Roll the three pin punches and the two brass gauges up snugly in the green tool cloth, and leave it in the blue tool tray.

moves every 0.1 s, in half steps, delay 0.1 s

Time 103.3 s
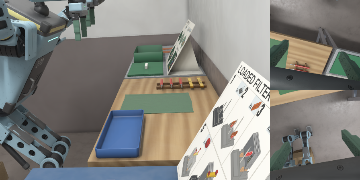C515 R445534558500600499495499400110e383481513 L446528631500600501504499600110e447492705

hold
B500499500
B502496500
B504492499
B505487498
B507483498
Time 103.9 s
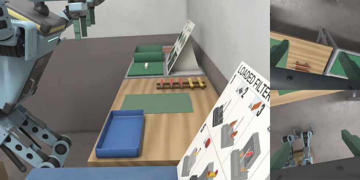C515 R445534556500600499495499400110e384481511 L446528629500600501505499600110e447492703

B508479498
B509476497
B511474497
B512471497
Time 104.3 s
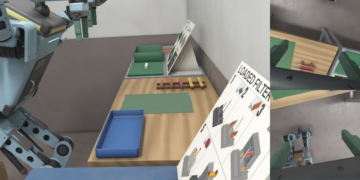C515 R448534546500600499495499400110e386481502 L449528619500600501505499600110e451492693

B513468497
B514466496
B515465496
B515464496
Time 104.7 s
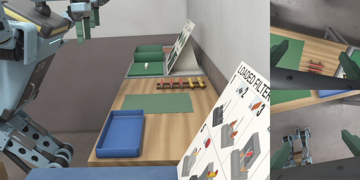C515 R452534531500600499494499400110e389481487 L454528604500600501506499600110e457492678

B515463496
B515462495
B515462495
B515463496
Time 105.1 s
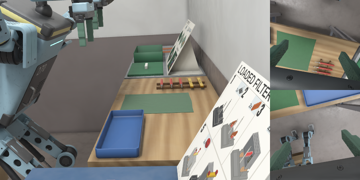C515 R456534513500600499492499400110e393481470 L459528586500600501508499600110e463492660

B514465496
B514467496
B513469497
B512471497
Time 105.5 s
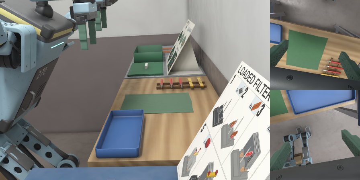C515 R460534496500600499491499400110e397481453 L464528568500600501509499600110e469492643

B510474497
B509477497
B508481498
B507484498
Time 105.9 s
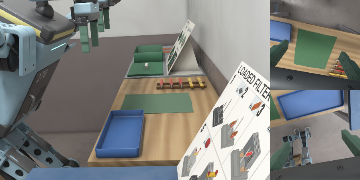C515 R463534482499600499490499401110e399481441 L468528555500600501510499600110e473492629

B505488499
B503492499
hold
hold
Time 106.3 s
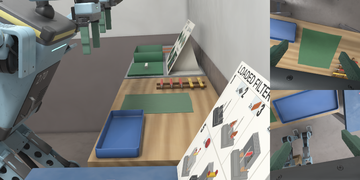C515 R465535476499600499490499401110e400481435 L470528549500600501510499599110e475492623

hold
hold
hold
hold
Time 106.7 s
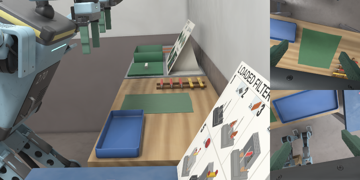C515 R464534477500600499490499401110e400481435 L470528549500600501510499599110e475492623

hold
R500516500504494492500 L508508511498494501500
R502538499508488484500 L521520525497484502495
R502566496514480472500 L538536544495472506500
